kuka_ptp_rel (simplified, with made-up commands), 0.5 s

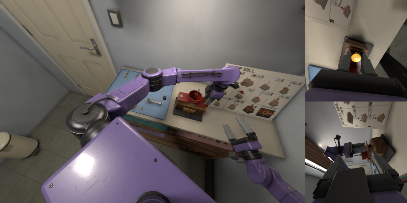R joints 102 72 39 124 96 -41 -93, 490 -147 179, 67 74 0, 0 0 -100, 94. L joints 78 8 103 63 -67 -117 -147, 577 5 136, 0 0 -100, -86 -51 0, 33. Torso joints 810. Base. Head 40 58. Camera 103 44 662, 41 34 -85, 64 -77 0

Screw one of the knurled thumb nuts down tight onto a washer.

R: PTP_REL {A1 -0.07, A2 -0.06, A3 0.00, A4 -0.06, A5 0.01, A6 -0.08, A7 0.02}
L: PTP_REL {A1 4.74, A2 0.84, A3 -7.77, A4 0.24, A5 4.41, A6 6.07, A7 61.34}
